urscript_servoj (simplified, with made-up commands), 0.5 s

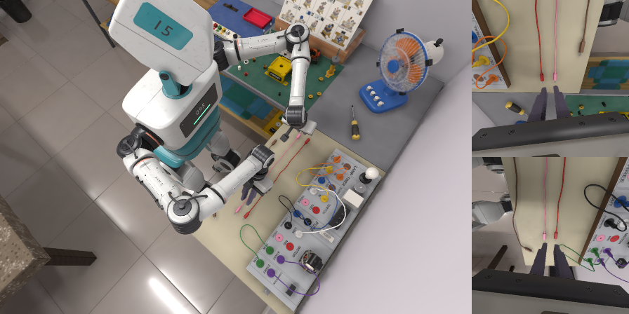R joints 103 18 -105 99 -83 100 1, 418 -136 116, -2 -39 -92, 98 -20 7, 18. L joints 103 40 -109 107 -98 95 -23, 460 267 98, 9 39 -92, -100 1 -10, 18. Torso joints 328. Base. Camera 564 -332 1096, -26 31 -91, 84 54 -6
right: servoj([1.7941, 0.3194, -1.8262, 1.7354, -1.4504, 1.7500, 0.0197])
right: rq_move(219)
left: servoj([1.7957, 0.6938, -1.9058, 1.8761, -1.7089, 1.6652, -0.3991])
left: rq_move(219)
set_torso([0.328])
set_base([0.000, 0.000, 0.0000])

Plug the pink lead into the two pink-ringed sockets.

right: servoj([1.7319, 0.1805, -2.0424, 1.6736, -1.4572, 1.7230, -0.0127])
left: servoj([1.7119, 0.5172, -2.0392, 1.8214, -1.7910, 1.7149, -0.3879])
set_torso([0.327])
